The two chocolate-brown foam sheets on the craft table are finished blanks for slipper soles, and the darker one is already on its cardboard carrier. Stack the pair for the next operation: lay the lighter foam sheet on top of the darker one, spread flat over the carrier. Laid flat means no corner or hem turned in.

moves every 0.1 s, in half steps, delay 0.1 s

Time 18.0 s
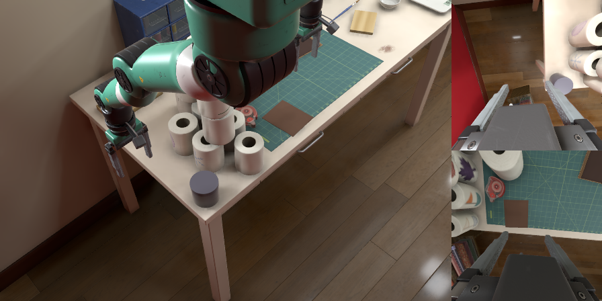C550 R549740537500600500572500569080e559636494 L429741441500600500573500569080e458635411

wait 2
R498504496502504499500
R493512492503510496500
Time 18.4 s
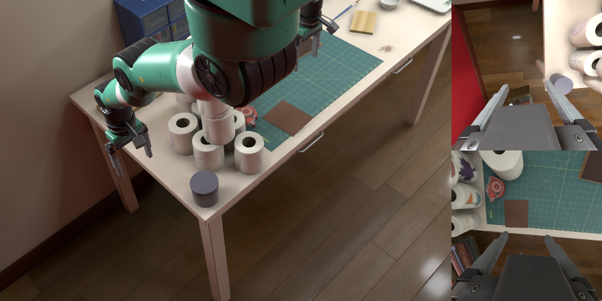C550 R549741536500600500573500568080e559636494 L429741441500600500573500569080e458635411

R491520487504518495500
R487528480505526493500
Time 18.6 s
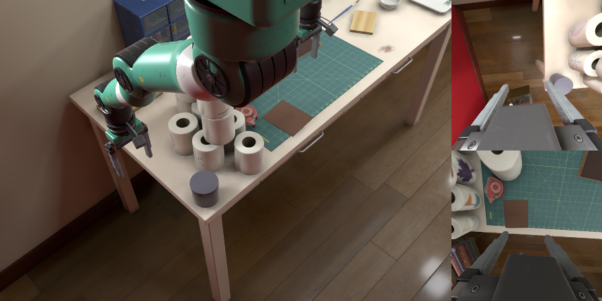C550 R547743535502600502577497563080e558638493 L429741441500600500573500569080e458635411

R487534475507534492500e487542459
R483540468511540492500e485552447
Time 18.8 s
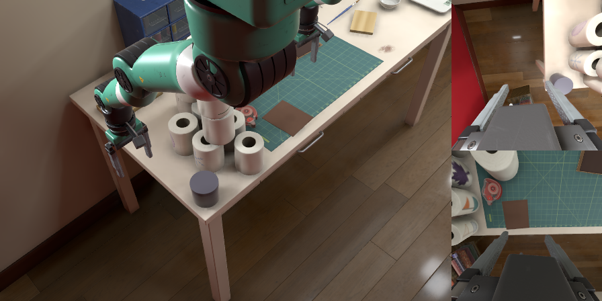C550 R546745533505600503582495557080e557641490 L429741442500600500573500569080e458635411

R483544464516546491500e486554441
R483544459519550492500e485552435
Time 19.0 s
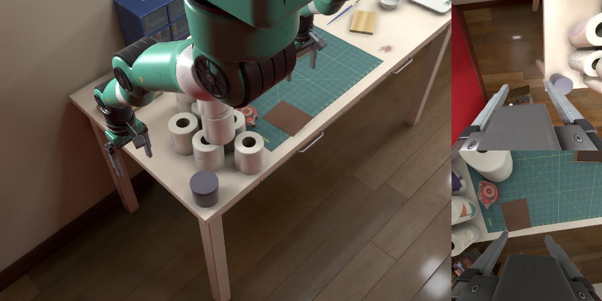C550 R544750529509599507590489542080e555646485 L429741441500600500573500569080e458635411

R482542455522554495500e490556431
R484540454526556497500e496554425
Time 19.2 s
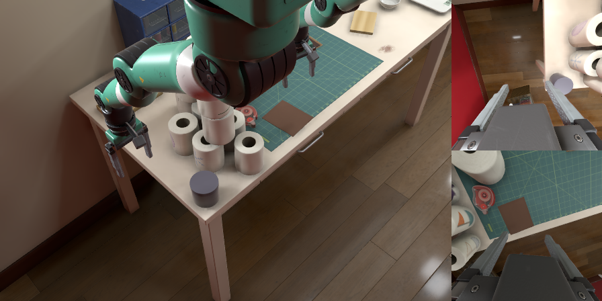C550 R543753526512599511594485529080e554650479 L429741441500600500573500569080e458635411

R488536452528558501500e503552421
R491532450529558503500e507550421
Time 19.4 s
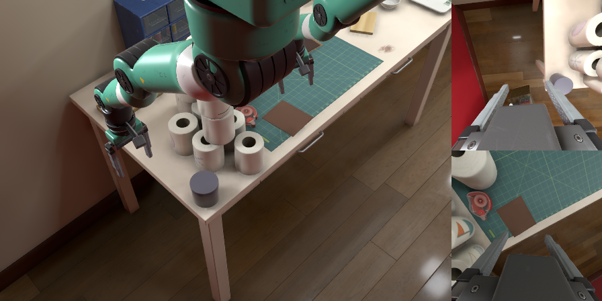C550 R542756522515597517598483511080e553655472 L429741441500600500573500569080e458635411

R495526453529556507500
R496522454530552509500
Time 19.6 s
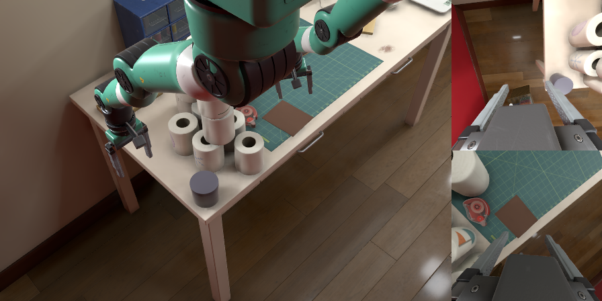C550 R541759517518595524598485488080e554659465 L429741441500600500573500569080e458635411

R499516460530548513500
R501510463528542514500
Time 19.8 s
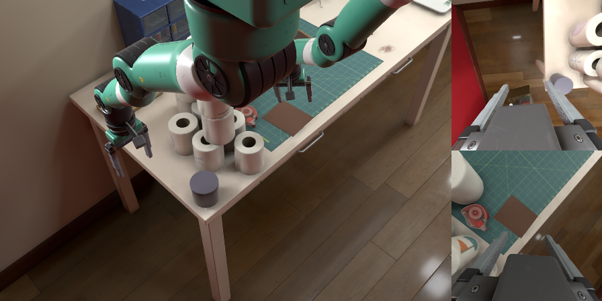C550 R541760514519594529596488476080e556662459 L429741441500600500573500569080e458635411

R502506467524538514500
R504502473518530513500
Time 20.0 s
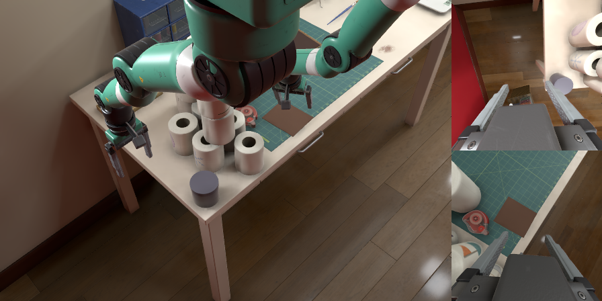C550 R541761511518592534593495464080e558665453 L429741441500600500573500569080e458635411

R501500481515524510500
R502500487511516508500
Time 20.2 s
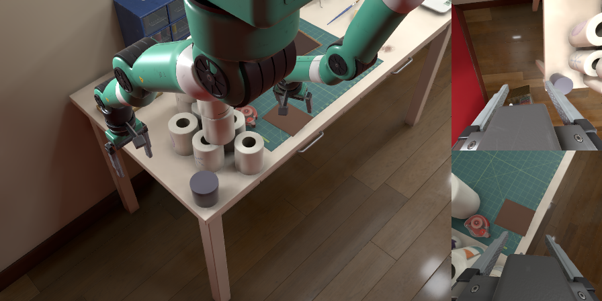C550 R541761509518591537590500456080e560666450 L429741441500600500573500569080e458635411

R501500493
R500500496502504504500
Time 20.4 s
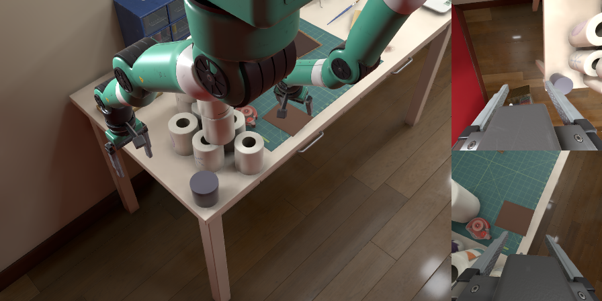C550 R541761508518590539588503453080e561666449 L429741441500600500573500569080e458635411

hold
hold
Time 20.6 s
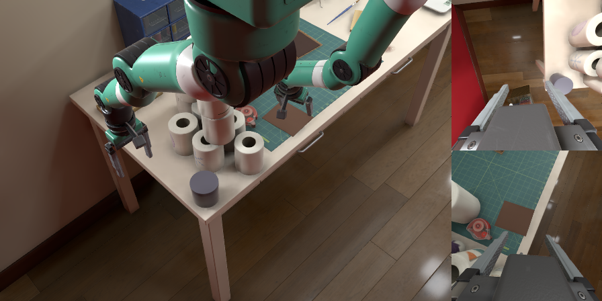C550 R541761508518590539588504452080e561666448 L429741441500600500573500569080e458635411

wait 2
B499498503
B496494509
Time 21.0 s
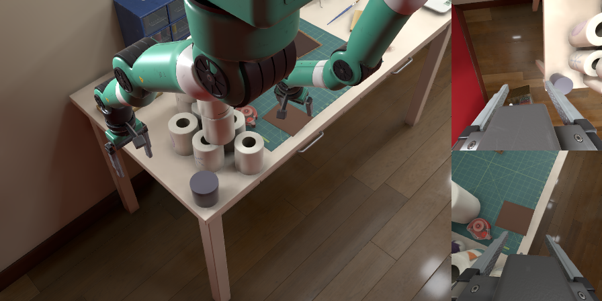C550 R541761508517590539588504452080e561666448 L429741441500600500573500569080e458635411

B492488518
B487483526
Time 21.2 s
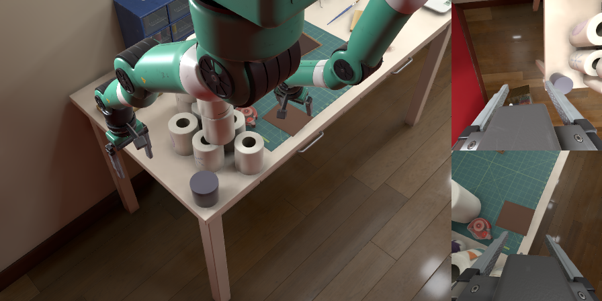C550 R541761508516590540589504455080e562666449 L432741438500600500570500571080e460635410

B484477534
B481472542
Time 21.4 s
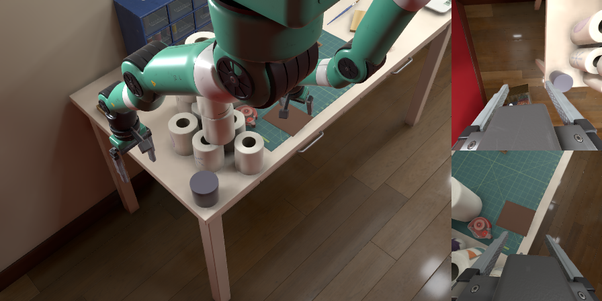C550 R541761509515590540591504458080e565666451 L434741435500600500568500573080e465635407

R501500502 B478467549
B475462556
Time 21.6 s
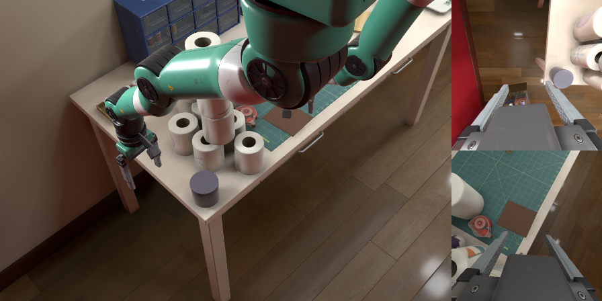C550 R541761510511590541594504466080e569666454 L442741428500600500561500579080e473635403

B472458562
B470454568
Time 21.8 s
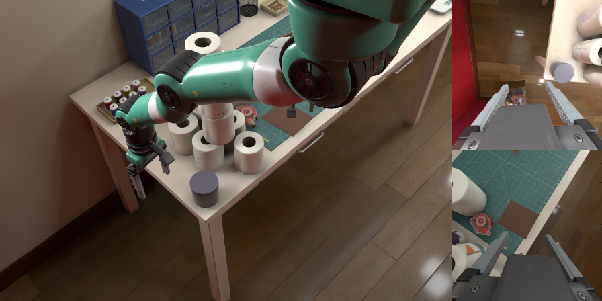C550 R542761512509590542596504473080e575666458 L448741422500600500556500583080e482635399

B468450574
B466447578
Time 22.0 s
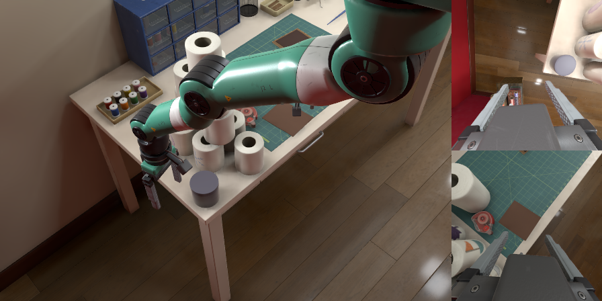C550 R542761513504590543598503483080e580666464 L457741415500600500547500588080e494635395

B465444582
B464442584
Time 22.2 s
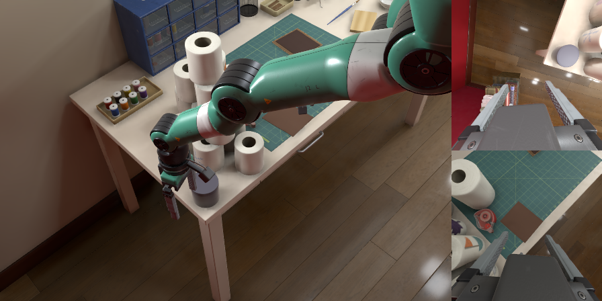C550 R542761515499590543600503494080e585666470 L469741408500600500537500593080e508635393

B463440587
B462439588
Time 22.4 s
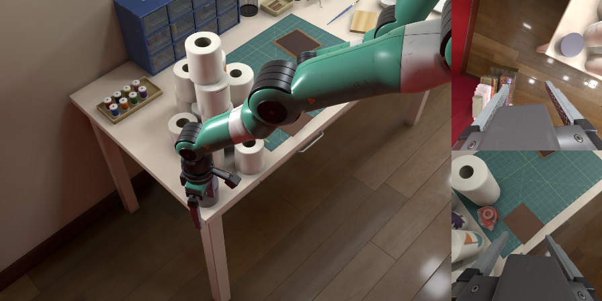C550 R542761518493590542599503510080e590666478 L487741401500600500522500598080e523635392

B462439589
B462439589
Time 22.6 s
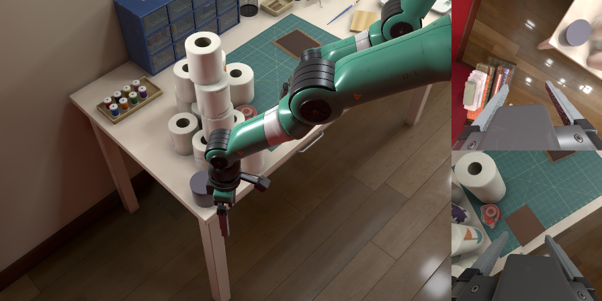C550 R541761520489590542598503519080e594666487 L498741398500600500512500599080e539635393

B463440589
B463441587
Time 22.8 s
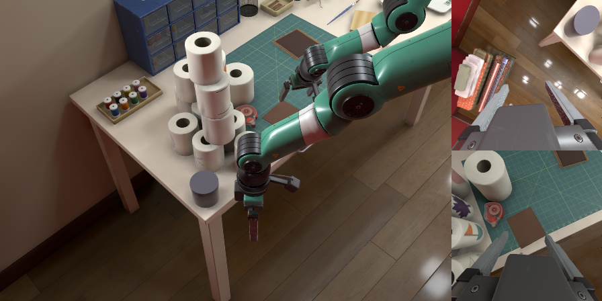C550 R540761522484590540595503531080e597666496 L512741395500600500500500600080e554635396

B464442584
B465444580
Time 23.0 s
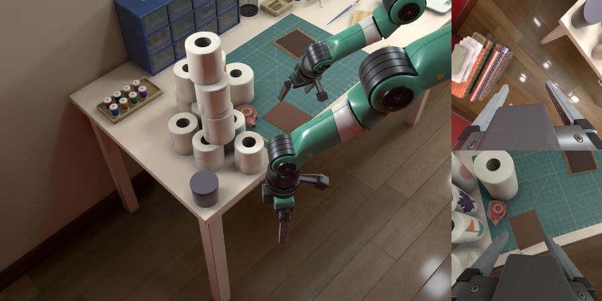C550 R539761524479590537590503542080e599666505 L527741395500600500488500599080e568635400

B467447577
B469451572
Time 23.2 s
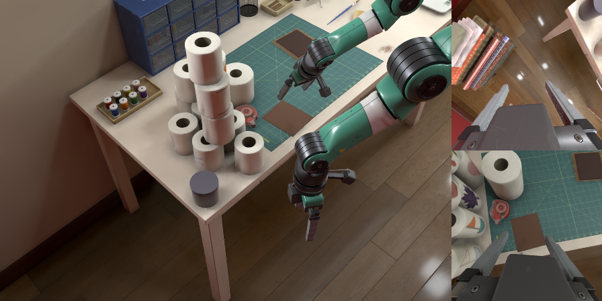C550 R538761526475590535585503552080e600666514 L540741396500600500477500597080e581635406

B471455567
B473459561
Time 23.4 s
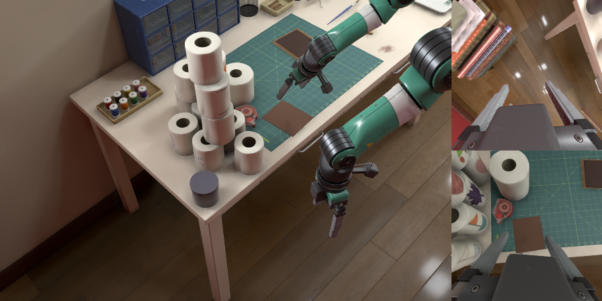C550 R537761527471590532578503562080e599666521 L554741399500600500465500594080e591635412

B476464554
B479469547
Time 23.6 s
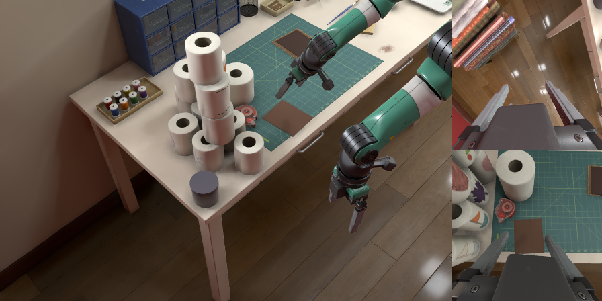C550 R536761528469590530575503566080e598666527 L561741401500600500460500592080e599635418

B482474540
B485478533
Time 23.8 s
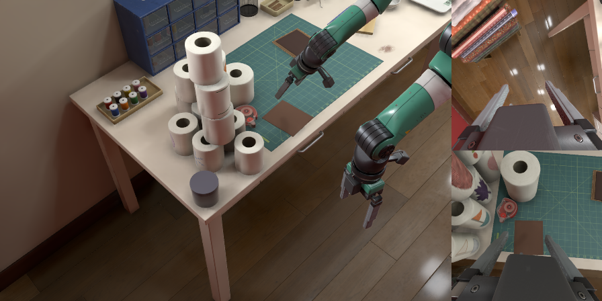C550 R535761529467590528570503572080e597666531 L569741404500600500453500589080e604635422

B489484524
B493490516
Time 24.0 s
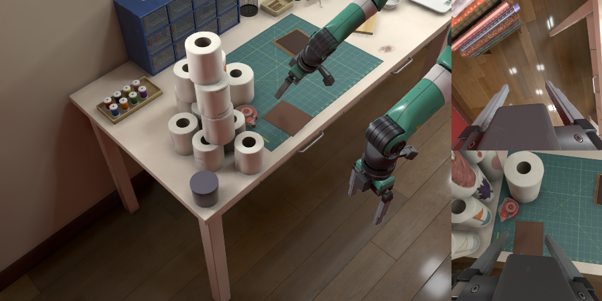C550 R534761529466590527567503574080e597666534 L572741405500600500451500587080e608635425

B497495507
hold
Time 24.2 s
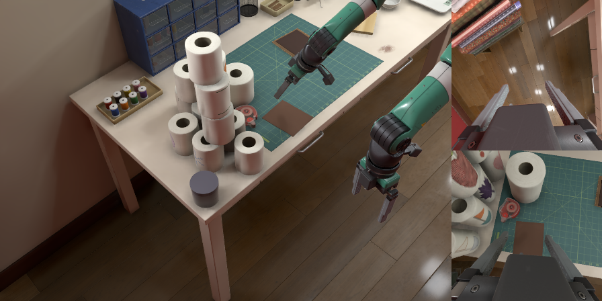C550 R534761529466590526567504574080e596666535 L573741405500600500450500587080e609635426

hold
hold
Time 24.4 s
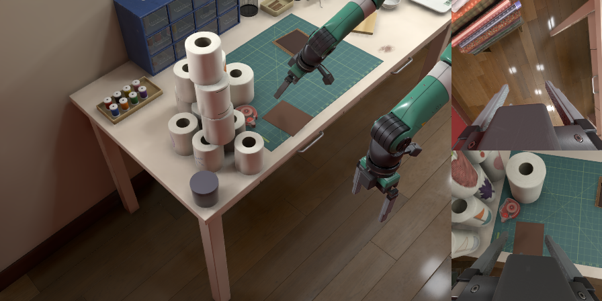C550 R534761529466590526567504574080e596666535 L572741406500600500450500587080e609635426

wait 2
R500506500e500506500 L500506500e500506500
R500518500e500518500 L500518500e500518500
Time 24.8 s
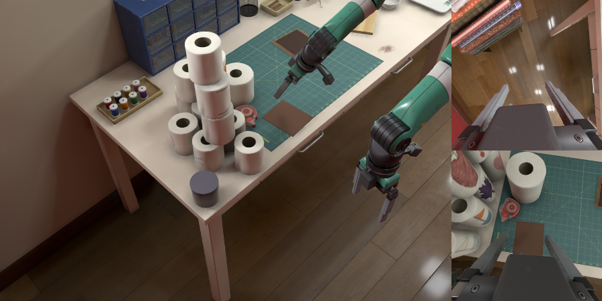C550 R534761529466590526567504574080e596666535 L573741405500600500450500587080e609635426

R500536500e500534500 L500536500e503538501
R500552500e494544497 L500552500e513568507
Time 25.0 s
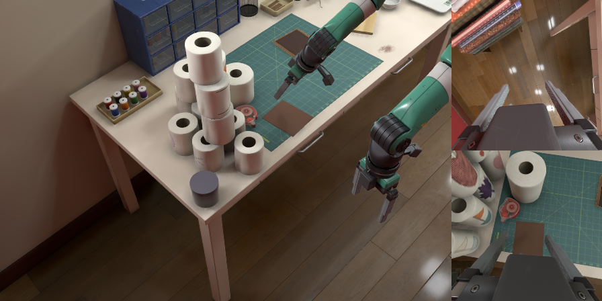C550 R534763529466590526567504574080e596669535 L573742406500600500450500587080e609638427

R500562500e490548494 L500562500e520582512
R500560500e493550495 L500560500e515576510
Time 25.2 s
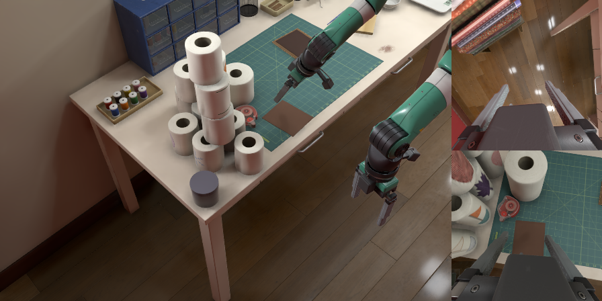C550 R534769529466590526567504574080e595673535 L573749406500600500450500587080e611645428

R500556500e496550497 L499558498e506562503
R499552498e500552500 L497554499e501554502
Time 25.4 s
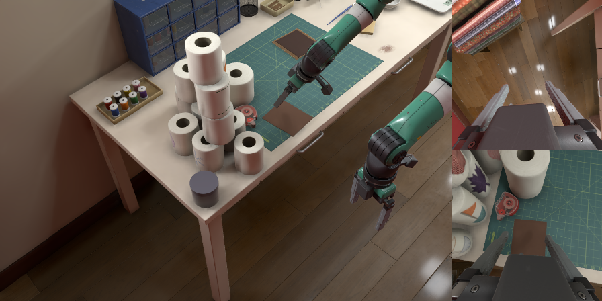C550 R534773529466590526567503574080e595678534 L573753406500600500450500587080e611651428

R500554500e499552498 L497556499e501556502
R500554500e500554500 L497554499e500552500
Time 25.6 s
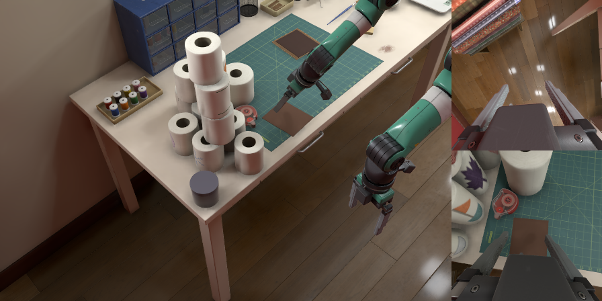C550 R534778529466590526567503574080e595683534 L573758406500600500450500587080e611656428

R500552500e501554502 L499552498e499552498
R500544500e507556505 L500546500e489534492
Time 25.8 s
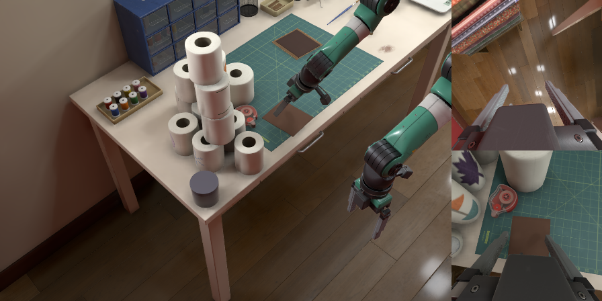C550 R534783529466590526567503574080e595688534 L573763406500600500450500587080e611661428

R500532500e511548508 L500532500e480510488
hold
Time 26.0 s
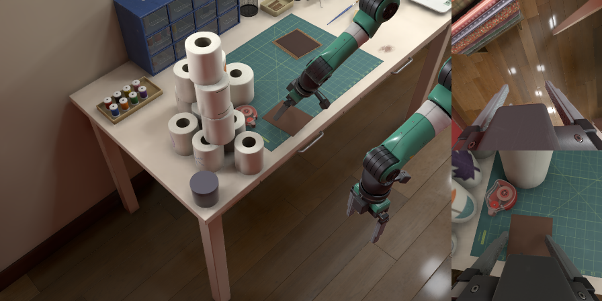C550 R534788529466590526567504574080e596693535 L573768406500600500450500587080e610663427

hold
R500500500 L500500500
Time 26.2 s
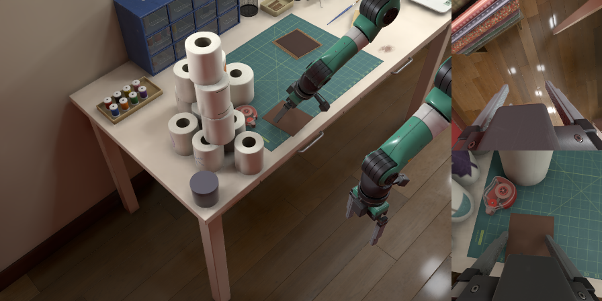C550 R534788529466590526567504574080e597694535 L572768405500600500450500587080e608662426

hold
hold
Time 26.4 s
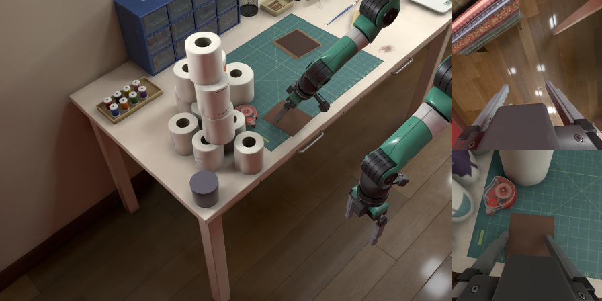C550 R534788529466590526567504574080e596694535 L572768406500600500450500587080e609662427

hold
R509504504500500500466
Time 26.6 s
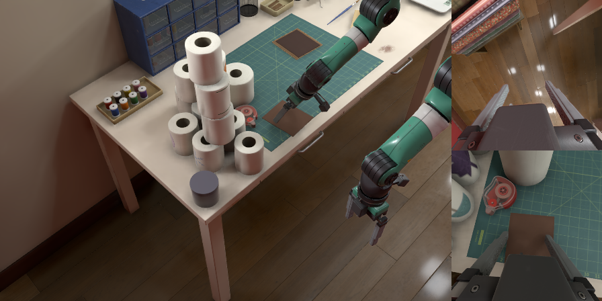C550 R534788529466590526567504574080e596694535 L572768406500600500450500587080e609662427

R516508509501500497500
R516512509502500495500
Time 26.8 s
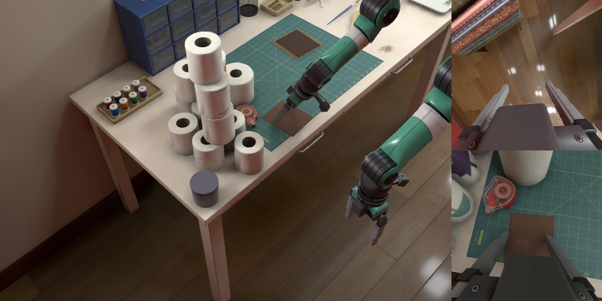C550 R535789530466590526567503574075e597694536 L572768406500600500450500587080e609662427

R507512505502500492500
R500510500
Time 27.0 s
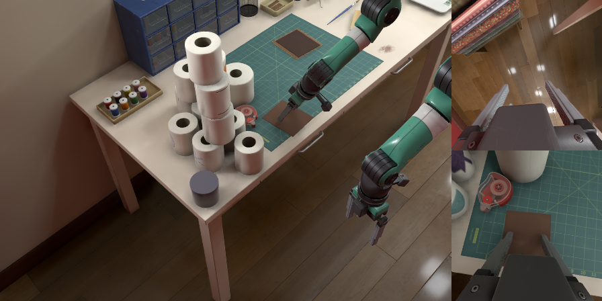C550 R536790531469591527567501574046e596694535 L572768406500600500450500587080e609662427

R499508498
R502506499
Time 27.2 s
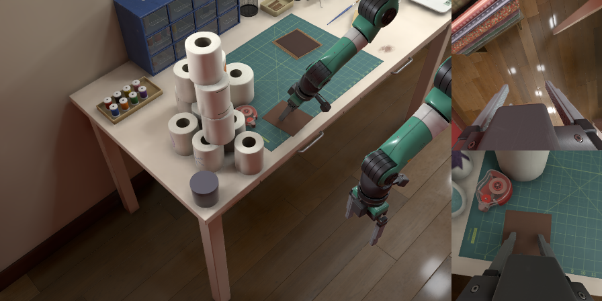C550 R536791531470591527567500574046e595693534 L572768406500600500450500587080e609662427

hold
hold
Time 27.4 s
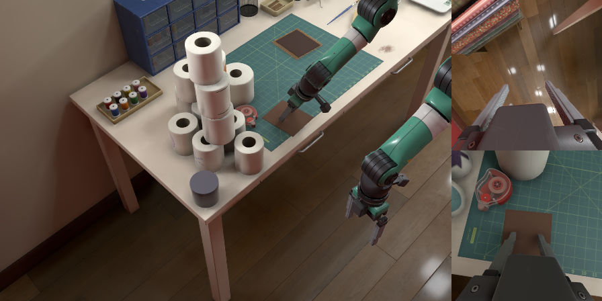C550 R536791530470591527567500574046e595693534 L572768406500600500450500587080e609662427

hold
R500502500
R500506500
R500508500
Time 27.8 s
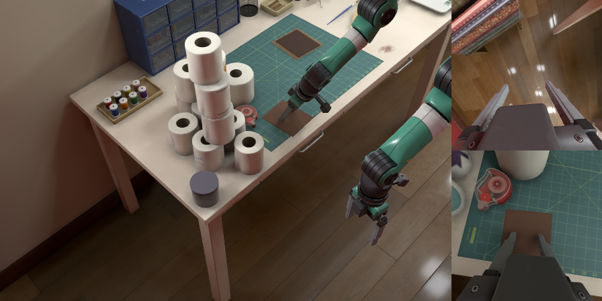C550 R536791530470591527567500574046e594693534 L573768406500600500450500587080e609662427

hold
R500504500
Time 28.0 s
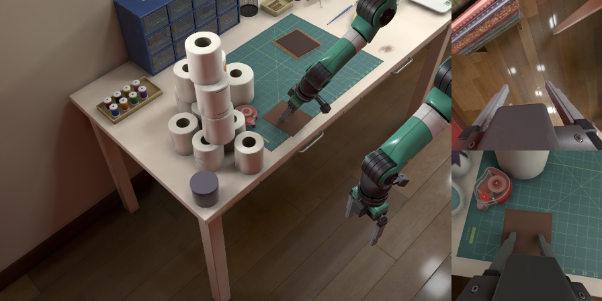C550 R536792530470591527567500574046e593693534 L572768406500600500450500587080e609662427

hold
hold
hold
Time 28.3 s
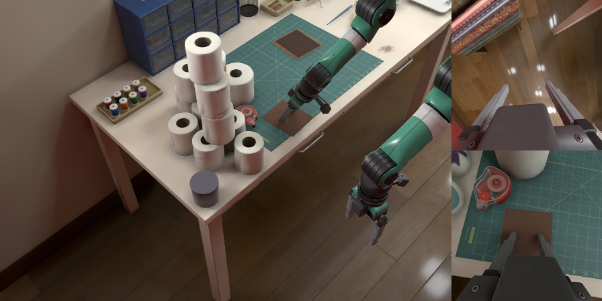C550 R536792530470591527567500574046e593693534 L573768406500600500450500587080e609662427

R500502500500500500490
R500504500500500500490
R500504500503500501490
R501504502503502501490
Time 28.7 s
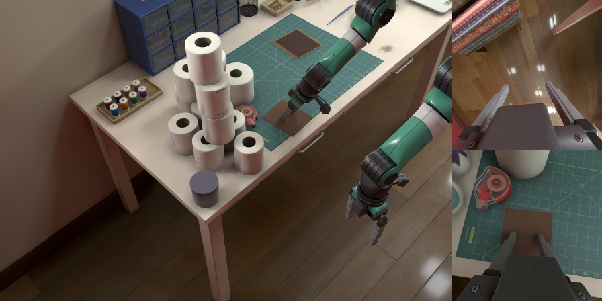C550 R536792530470591527567500574037e593692533 L572768406500600500450500587080e609662427

R501504502500502500490
R502504504500500500490
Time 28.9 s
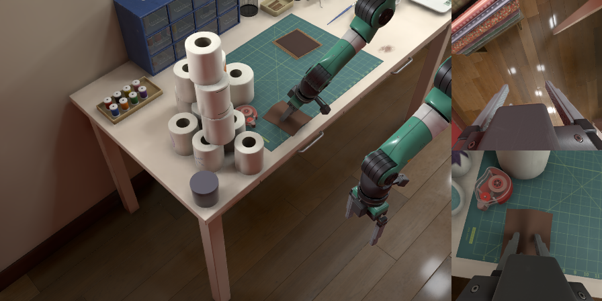C550 R536792530469591528567500574028e592692533 L572768405500600500450500587080e609662427

hold
hold
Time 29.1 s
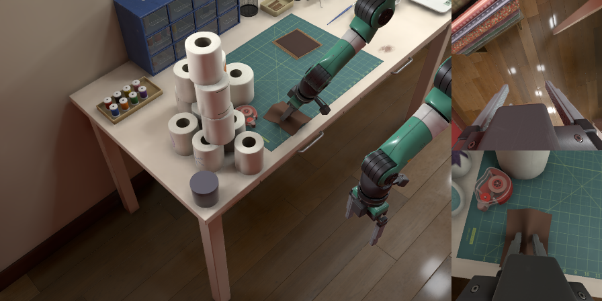C550 R536792530469591528567500574023e592692533 L572768406500600500450500587080e609662427

R504502503
R502494504500502500500
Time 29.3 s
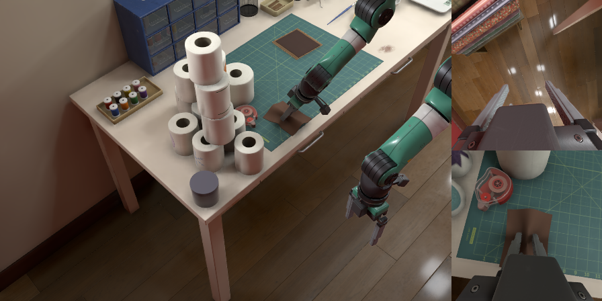C550 R536792530469591528567500574023e593692533 L572768406500600500450500587080e609662427

R502484504496502502500
R502474504496500509500
